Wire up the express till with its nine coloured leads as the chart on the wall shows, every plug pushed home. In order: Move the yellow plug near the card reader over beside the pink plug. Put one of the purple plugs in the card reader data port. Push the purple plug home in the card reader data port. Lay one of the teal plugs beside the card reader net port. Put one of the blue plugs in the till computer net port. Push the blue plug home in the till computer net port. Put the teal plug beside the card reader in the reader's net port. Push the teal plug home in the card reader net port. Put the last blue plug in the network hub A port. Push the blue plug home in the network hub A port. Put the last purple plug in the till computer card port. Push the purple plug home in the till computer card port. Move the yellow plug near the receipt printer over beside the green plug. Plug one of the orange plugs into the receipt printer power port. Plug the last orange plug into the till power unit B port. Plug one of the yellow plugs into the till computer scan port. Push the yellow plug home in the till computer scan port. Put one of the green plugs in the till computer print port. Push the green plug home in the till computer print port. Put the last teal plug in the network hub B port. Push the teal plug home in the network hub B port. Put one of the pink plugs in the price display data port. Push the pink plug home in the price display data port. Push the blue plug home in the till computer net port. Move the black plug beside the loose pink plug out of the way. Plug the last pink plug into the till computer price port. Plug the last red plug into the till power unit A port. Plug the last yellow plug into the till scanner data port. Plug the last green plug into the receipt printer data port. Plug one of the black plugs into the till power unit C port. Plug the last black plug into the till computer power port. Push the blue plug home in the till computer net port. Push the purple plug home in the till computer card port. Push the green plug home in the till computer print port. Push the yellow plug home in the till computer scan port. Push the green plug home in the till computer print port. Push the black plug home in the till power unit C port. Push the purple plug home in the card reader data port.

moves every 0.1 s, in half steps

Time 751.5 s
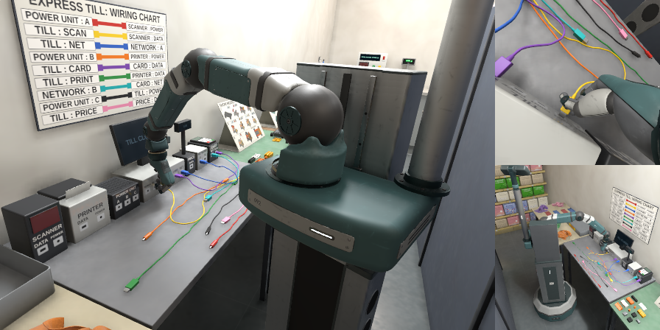C521 R423625505451583525573555459000t551552613i520540614m505537570e474512448

R496500501
hold
R496498501
R496500501
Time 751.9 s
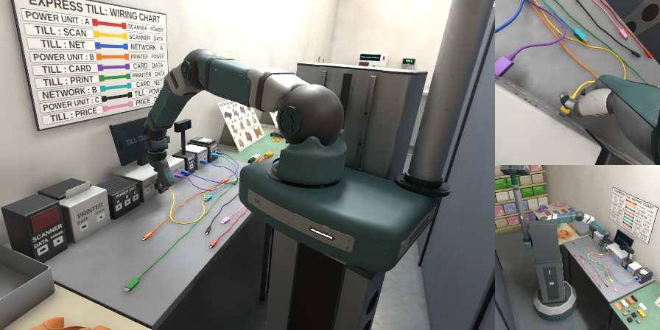C521 R423625505451583525573555459000t551553612i520540615m505537570e473513448

hold
R496502501
hold
R497500503
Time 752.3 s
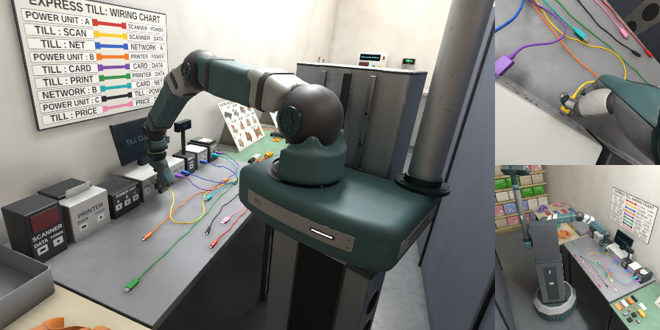C521 R422626505451583525572555459000t551553612i520540615m505537570e473513448

hold
R498498500
hold
R498500500
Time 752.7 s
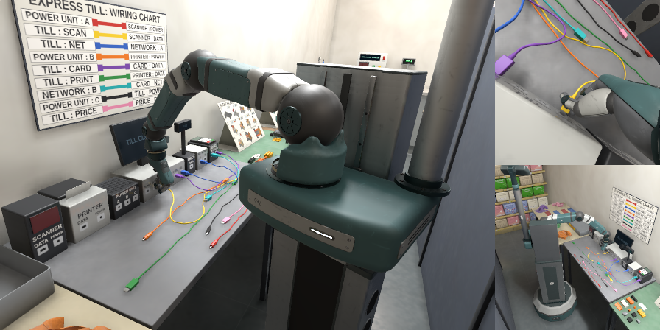C521 R422625505451583525573555459000t551553612i520540615m505537570e473513448

hold
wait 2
Ri500499499
Ri500499498
R498502500i500498497
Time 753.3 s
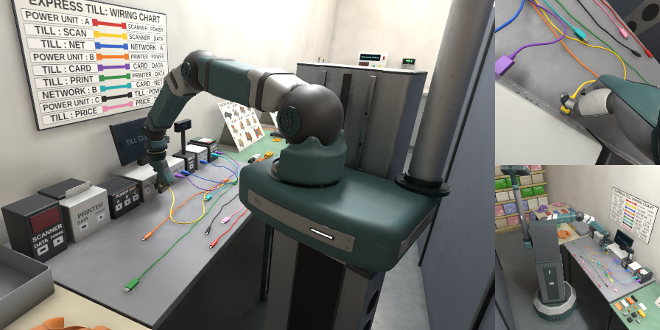C521 R422625505451583525573555459000t551553612i520541614m505537570e473514448

hold
Ri499497497
Ri499497499
Rt490501502i500500502
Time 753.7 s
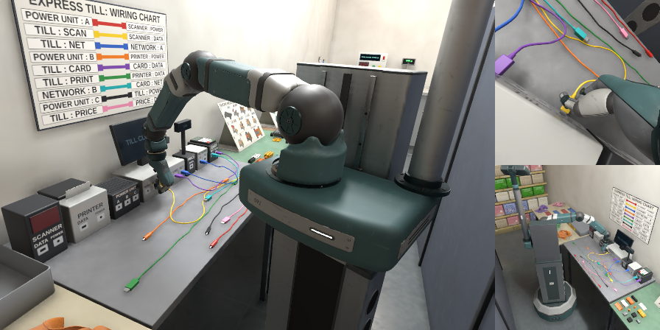C521 R422626505451583525573555459000t553552612i520539612m505537570e473514448

Rt487503502
Ri500501503
Ri500502503
R498500499
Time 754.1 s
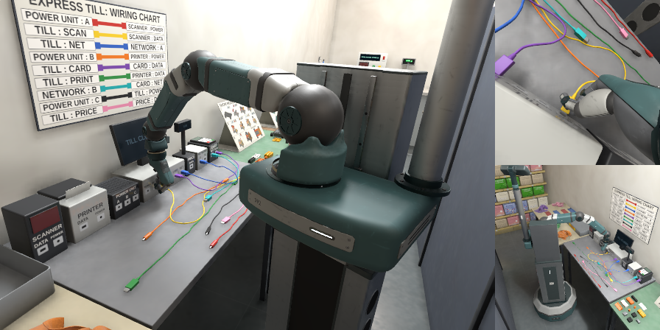C521 R422625506451583525572555459000t550552613i520539615m505537570e473514448

Ri500502501
Ri500502498
hold
hold
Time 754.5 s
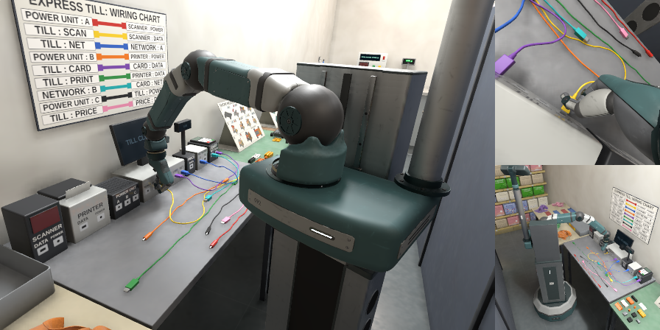C521 R422625506451583525572555459000t549554612i520541614m505537570e473514448

R500500500500500500500
hold
hold
R500500498
